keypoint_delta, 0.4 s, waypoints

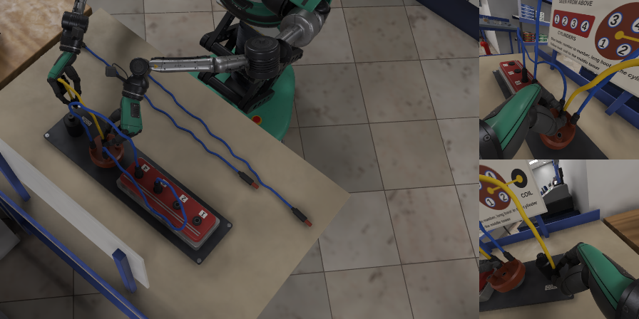R -338 1478 828, 43 60 -67, -85 2 -53, 3, tips 16 36 123, 16 61 125, 7 46 62, -10 43 56, -22 42 50. L -227 1441 687, -66 67 -34, -45 2 89, 2, tips 15 -35 124, 16 -59 126, 7 -45 62, -10 -43 55, -22 -42 50. Base. Camera 1559, 9 91 41, 100 -10 0

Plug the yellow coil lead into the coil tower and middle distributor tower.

R500500500497501498505501502t501512496i501489497m500499501r500500500l500500500 L501501500496497505500497497t500501500i501499500m500500500r500500500l501501501 B500500500
